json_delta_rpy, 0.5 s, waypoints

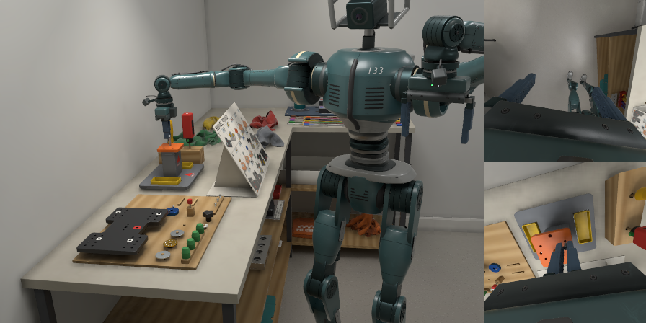R 188 -762 179, 0 0 -100, -90 -44 0, 8. L 476 325 392, 0 0 -100, 0 -100 0, 110. Base. Camera 1488 565 673, -76 -56 -32, -58 81 -4

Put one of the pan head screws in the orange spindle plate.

{"right": {"position": {"x": 0.1, "y": 1.0, "z": -6.9}, "rotation": {"roll": 0.9, "pitch": -1.3, "yaw": 0.0}, "grip": 0.00}, "left": {"position": {"x": 0.1, "y": 0.1, "z": -0.2}}, "base": {"forward": -0.1, "left": 0.0, "turn_left": 0.0}}
